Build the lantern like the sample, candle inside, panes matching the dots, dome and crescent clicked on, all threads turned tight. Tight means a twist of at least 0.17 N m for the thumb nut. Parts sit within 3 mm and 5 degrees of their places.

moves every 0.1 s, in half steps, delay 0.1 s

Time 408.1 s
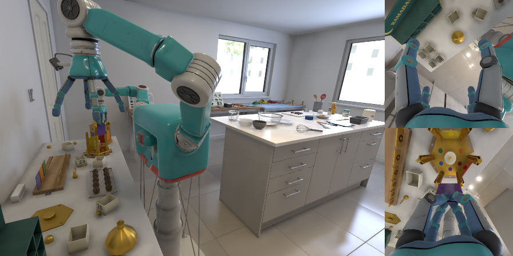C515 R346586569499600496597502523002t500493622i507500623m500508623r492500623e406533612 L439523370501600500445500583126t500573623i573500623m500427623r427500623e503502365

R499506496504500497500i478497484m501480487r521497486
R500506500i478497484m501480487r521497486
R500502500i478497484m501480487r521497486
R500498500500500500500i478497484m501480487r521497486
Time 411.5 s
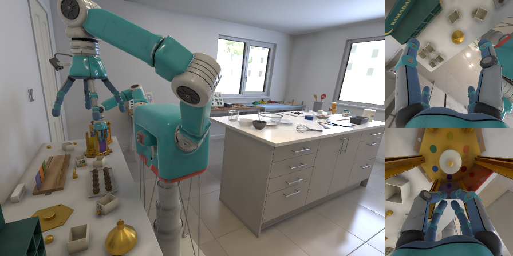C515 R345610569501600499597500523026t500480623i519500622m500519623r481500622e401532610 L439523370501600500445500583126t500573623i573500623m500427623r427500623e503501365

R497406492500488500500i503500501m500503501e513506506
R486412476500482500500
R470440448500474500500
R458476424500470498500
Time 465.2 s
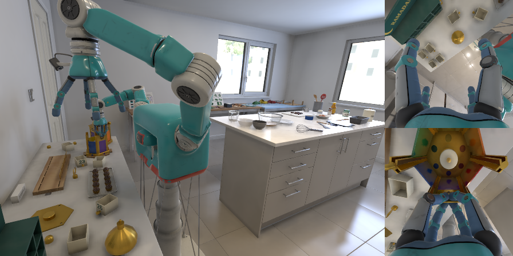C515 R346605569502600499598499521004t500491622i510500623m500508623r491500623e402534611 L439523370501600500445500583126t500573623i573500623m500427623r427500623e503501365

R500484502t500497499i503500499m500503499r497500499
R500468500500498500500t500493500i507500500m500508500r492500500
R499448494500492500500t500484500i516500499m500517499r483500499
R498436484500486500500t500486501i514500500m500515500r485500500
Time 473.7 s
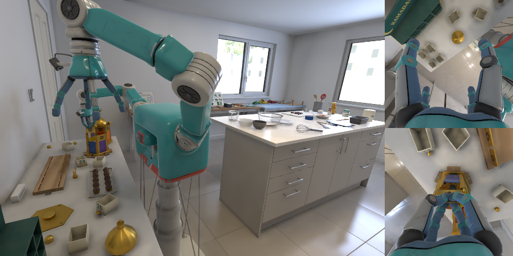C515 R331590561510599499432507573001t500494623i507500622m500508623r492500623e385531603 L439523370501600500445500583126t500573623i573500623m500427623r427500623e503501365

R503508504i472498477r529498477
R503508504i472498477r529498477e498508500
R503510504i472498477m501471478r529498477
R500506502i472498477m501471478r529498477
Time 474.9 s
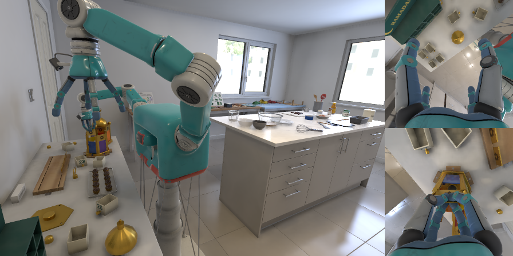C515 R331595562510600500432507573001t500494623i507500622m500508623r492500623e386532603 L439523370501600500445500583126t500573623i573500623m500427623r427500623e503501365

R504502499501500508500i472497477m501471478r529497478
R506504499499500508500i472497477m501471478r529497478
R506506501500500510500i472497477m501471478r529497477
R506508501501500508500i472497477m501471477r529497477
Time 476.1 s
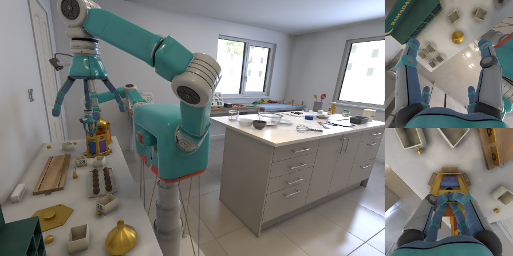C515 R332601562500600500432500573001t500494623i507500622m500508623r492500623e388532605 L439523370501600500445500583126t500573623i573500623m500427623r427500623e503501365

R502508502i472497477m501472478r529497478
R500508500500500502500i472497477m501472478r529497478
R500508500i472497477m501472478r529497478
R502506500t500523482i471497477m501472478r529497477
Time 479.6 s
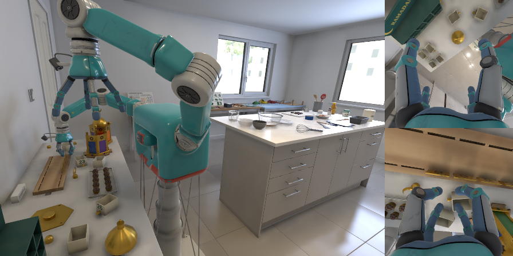C515 R321617505500600500521500598037t500475623i525500623m500525623r475500623e352541564 L439523370501600500445500583126t500573623i573500623m500427623r427500623e503501365

R495524470498514500500
R498516486500508502500
R499506494
R502500498
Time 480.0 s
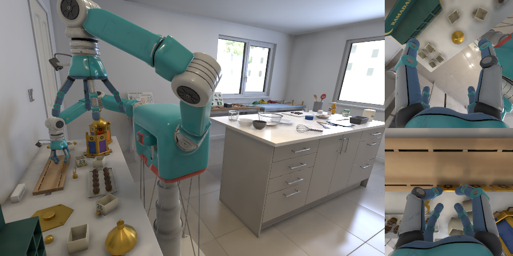C515 R320622499500600500531500595037t500475623i525500623m500525623r475500623e350543560 L439523370501600500445500583126t500573623i573500623m500427623r427500623e503501365

hold
hold
hold
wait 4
R500504500t500504500i495500500m500496500r504500500
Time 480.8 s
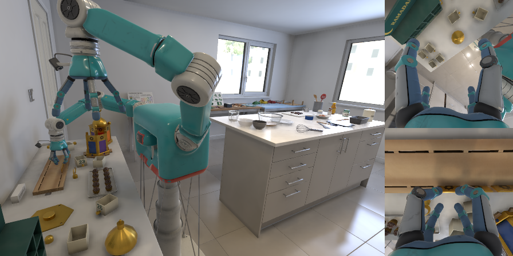C515 R320622498500600500530500595037t500475623i525500623m500525623r475500623e350543560 L439523370501600500445500583126t500573623i573500623m500427623r427500623e503501365

R500514500
R502526502500500498500t500504500i495500500r504500500
R504532501t500504500i495500500m500496500r504500500
R502528500t500504500i495500500m500496500r504500500
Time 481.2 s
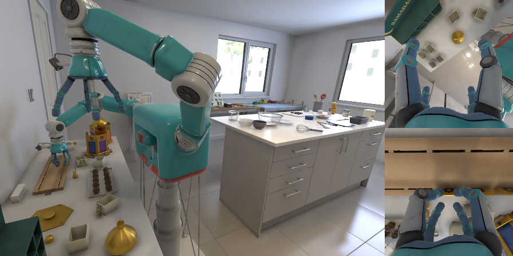C515 R320628498501600500530500595028t500479623i520500623m500521623r479500623e349546558 L439523370501600500445500583126t500573623i573500623m500427623r427500623e503501365

R502518500t500504500i495500500m500496500r504500500
R502508502t500504500i495500500m500496500r504500500
Rt500504500i495500500m500496500r504500500
Rt500504500i495500500m500496500r504500500
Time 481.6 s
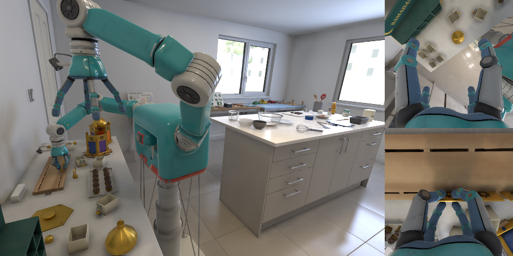C515 R320631498501600500531500595018t500485623i514500623m500516623r484500623e349547558 L439523370501600500445500583126t500573623i573500623m500427623r427500623e503501365

R500498500t500504500i495500500m500496500r505500500
Rt500504500i494500500m500496500r505500500
Rt500504500i494500500m500495500r505500500
Rt500504500i494500499m500495500r505500500
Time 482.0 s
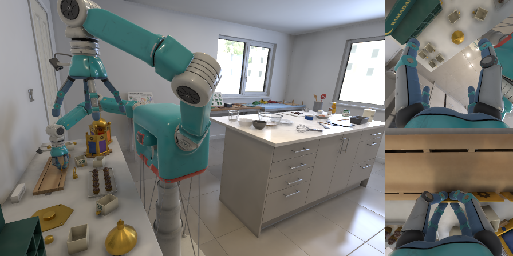C515 R320631498501600500531500595009t500489623i509500624m500512623r488500623e349548558 L439523370501600500445500583126t500573623i573500623m500427623r427500623e503501365

Rt500505500i499500499m500495500r501500500
Rt500503500m500500499
R502496502t500507496i485500492m500488493r513500493
R502486502t500515489i474500482m500476483r525500483
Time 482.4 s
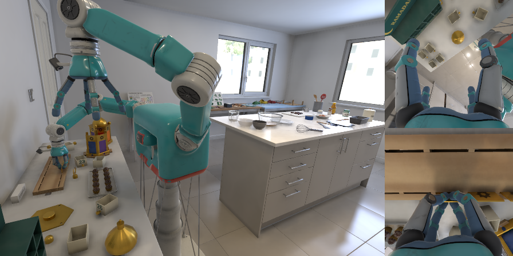C515 R320631498501600500530500595005t500492624i508500623m500510623r490500623e349547558 L439523370501600500445500583126t500573623i573500623m500427623r427500623e503501365

R501472504t500520484i467500474m500470476r531500475
R502452510i469500475m500472478r529500477
R501436520t500518487r528500478
R500426540502500502500
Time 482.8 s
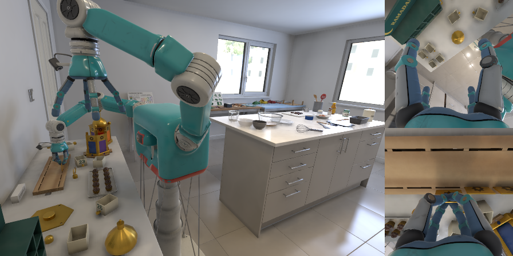C515 R320621501500600500531500595001t500493622i507500623m500508622r492500622e351543562 L439523370501600500445500583126t500573623i573500623m500427623r427500623e503501365

R499424561e526460551
R500430575502498502500e534462560
R501440585504498501500
R500444589504500501500
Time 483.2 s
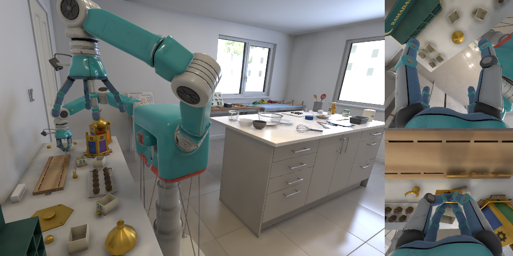C515 R320607516499600502530498595001t500493622i507500623m500508622r492500622e358535575 L439523370501600500445500583126t500573623i573500623m500427623r427500623e503501365

R497446587504500501500
R499446587504500501500
R500446589504500501500
R500448591
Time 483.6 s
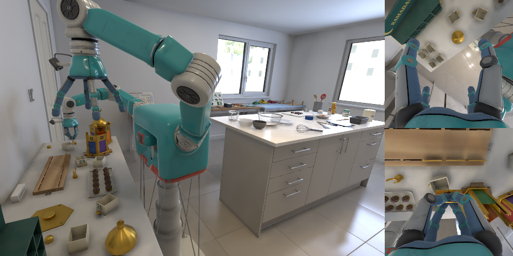C515 R319596536497600505530496595001t500493622i507500623m500508622r492500622e368532588 L439523370501600500445500583126t500573623i573500623m500427623r427500623e503501365

R498452591502500502500
R498464593504500501500
R499476595504500501500
R499488587504500501500
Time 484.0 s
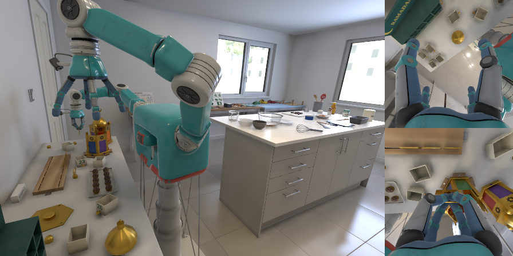C515 R318588557496600507530494595001t500493622i507500623m500508622r492500622e378531597 L439523370501600500445500583126t500573623i573500623m500427623r427500623e503501365

R501498573
R502502550502500502500
R501504530
R500502514
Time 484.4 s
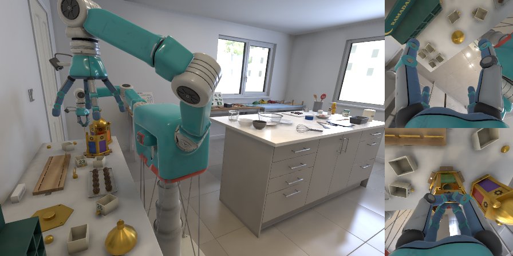C515 R318588568495600509530493595001t500493622i507500623m500508622r492500622e383532601 L439523370501600500445500583126t500573623i573500623m500427623r427500623e503501365

R499500506
R500498502
hold
hold
hold
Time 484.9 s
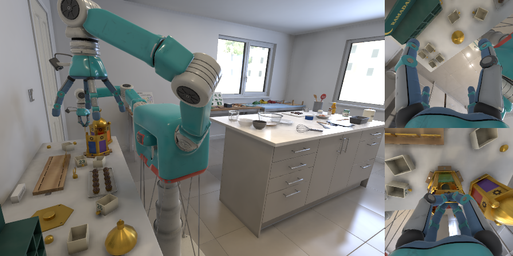C515 R318589569495600509530493595001t500493622i507500623m500508622r492500622e383532601 L439523370501600500445500583126t500573623i573500623m500427623r427500623e503501365

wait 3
R500500502
R502504502502500500500m501473479
R502508502m501473479
R502508500502502500500m501473479
R504508499m501473479
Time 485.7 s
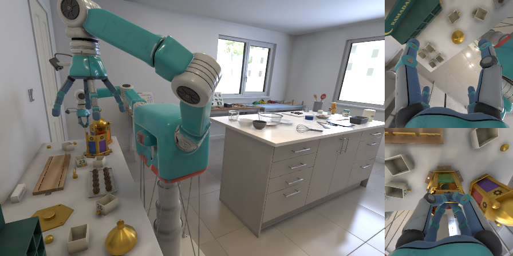C515 R318591569496599510531492595001t500493622i507500623m500508622r492500622e383532601 L439523370501600500445500583126t500573623i573500623m500427623r427500623e503501365

R504508501502500500500m501473479
R503508504m501473479
R502508502m502473479
R502506502m502473479
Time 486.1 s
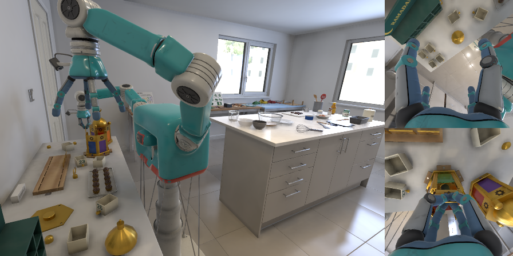C515 R319593570496599511530491595001t500493622i507500623m500508622r492500622e383532601 L439523370501600500445500583126t500573623i573500623m500427623r427500623e503501365

R504502501t501518487m502473479
R504502501t501518487m502473479
R504502499t501518487m502473479
R504502497t501518487m502473479
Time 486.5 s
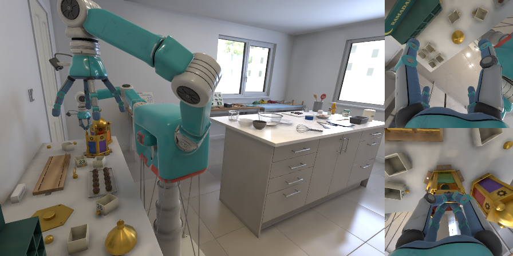C515 R319594569496599511531491595001t500493622i507500623m500508622r492500622e383532601 L439523370501600500445500583126t500573623i573500623m500427623r427500623e503501365

R502502498498500498500t501518487m502473479
R500502500493500497500t501518487m502473479
R498502502491500497500t501518487m502473479
R498502502493500497500t501518487m502473479
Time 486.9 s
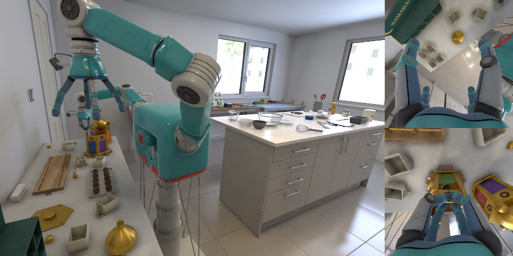C515 R319595569497600507531494595001t500493622i507500623m500508622r492500622e383532601 L439523370501600500445500583126t500573623i573500623m500427623r427500623e503501365

R501504504493500495500t501518487m502473479
R501506506491500495500t501518487m502473479
R501508504491500497500t501518487m502473479
R501508504t501518487m502473479
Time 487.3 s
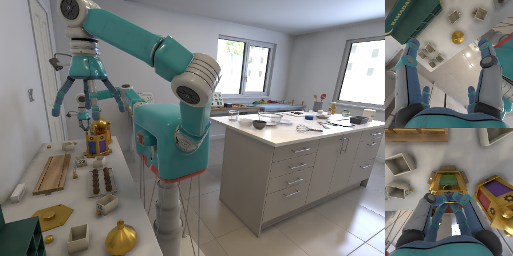C515 R319597570500600501530499595001t500493622i507500623m500508622r492500622e383532601 L439523370501600500445500583126t500573623i573500623m500427623r427500623e503501365

R502508502t501518487m502473479
R502508502t501518487m502473479
R502508502t501518487m502473479
R502508502t501518487m502473479
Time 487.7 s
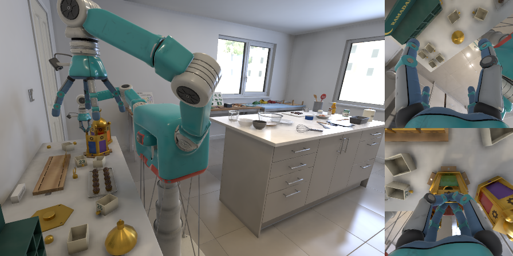C515 R319599570500600501530499595001t500493622i507500623m500508622r492500622e383533601 L439523370501600500445500583126t500573623i573500623m500427623r427500623e503501365

R502508502t501518487m502473479
R502508502t501518487m502473479
R502508502t501518487m502473479
R502508502t501518487m503473479r527501479
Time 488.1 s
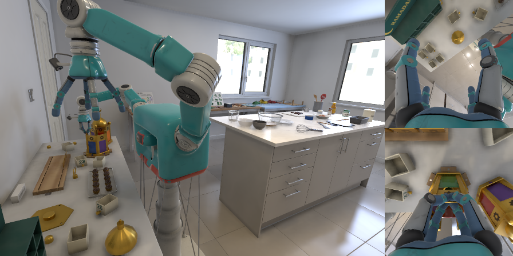C515 R319601570500600501530499595001t500493622i507500623m500508622r492500622e382533601 L439523370501600500445500583126t500573623i573500623m500427623r427500623e503501365

R502508502t501518487m503473479
R502508502t501518487m503473479
R502508502t501518487m503473479
R502508502t501518487m503473479
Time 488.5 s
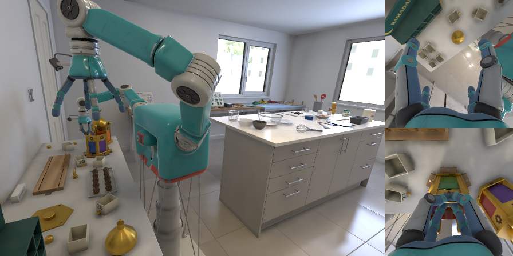C515 R319604570500600501530499595001t500493622i507500623m500508622r492500622e382533601 L439523370501600500445500583126t500573623i573500623m500427623r427500623e503501365

R502508502500500498500t501518487m503473479
R502506502t501518487m503473479
R502504502t501518487m503473479
Rt501518487m503473479
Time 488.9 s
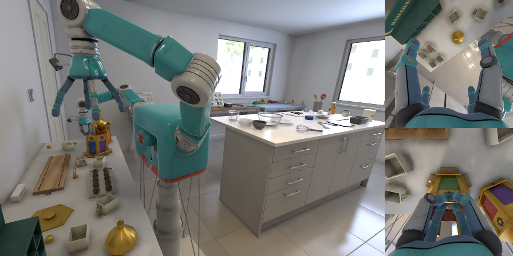C515 R319605570501600501530499595001t500493622i507500623m500508622r492500622e381533601 L439523370501600500445500583126t500573623i573500623m500427623r427500623e503501365

Rt501518487m503473479
Rt501518487m503473479
R500498502t501518487m503473479
Rt501518487m503473479
Rt501518487m503473479
Rt501518487m503473479
Rt501518486i469501474m503473479
Rt501518486m503473479
R502498502t501511493i479500487m502482489r518500489
R502496502t500502499i496500498m500497498r503500498
Rt500499500i501500500m500501500r499500500
Rt500498500i502500500m500502500r498500500
R502492502t500497499i503500499m500503499r497500499
R502480502t500494500i508500500m500506500r494500500
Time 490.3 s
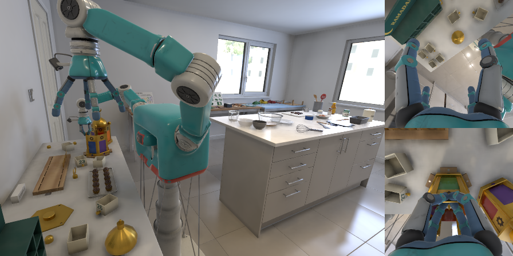C515 R319605570501600501530499595007t500490622i509500624m500511623r489500623e381533601 L439523370501600500445500583126t500573623i573500623m500427623r427500623e503501365

R502464500t500484500i517500499m500516500r484500500
R501446494i518500499m500513501r487500501
R497440480t500491501i510500500m500509501
R493452453
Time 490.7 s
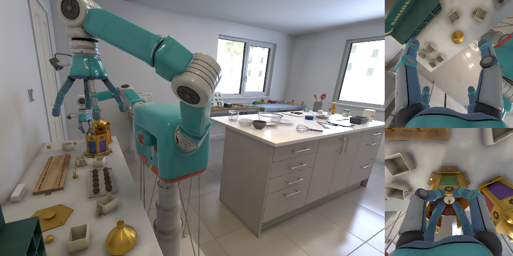C515 R319596569501600501530499595033t500476622i524500623m500523623r477500623e382532601 L439523370501600500445500583126t500573623i573500623m500427623r427500623e503501365

R490476425498500500500i499500500r499500500
R488510413i499500500
R488536411500500502500
R488548413
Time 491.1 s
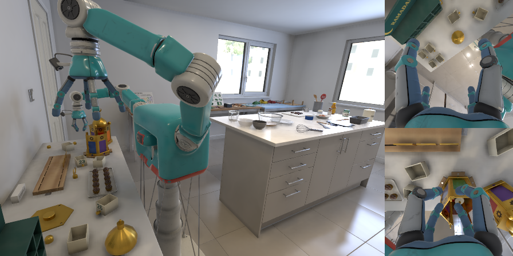C515 R317594553501600500530499595036t500475623i525500623m500525623r475500623e373533594 L439523370501600500445500583126t500573623i573500623m500427623r427500623e503501365

R490552412
R491554414
R491556416498500500500e453516445
R489554419
